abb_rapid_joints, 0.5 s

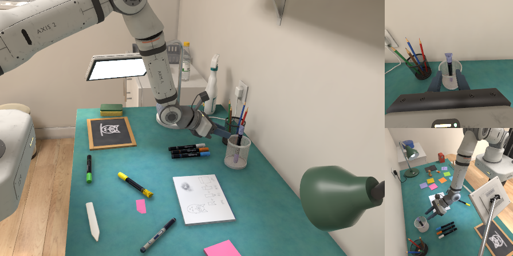R joints -25 62 99 25 -47 -9, 741 235 137, 90 7 -43, 8 -100 0, 34. Torso joints 597. Camera 335 -633 647, 28 84 -47, 96 -27 9
MoveAbsJ [-24.6,62.1,98.8,25.4,-46.8,-9.2], vmax, fine, tool0;
g_MoveTo 33.7;
Set_torso [596.9];

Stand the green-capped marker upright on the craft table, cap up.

MoveAbsJ [-23.4,52.9,117.8,5.5,-47.9,-7.6], vmax, fine, tool0;
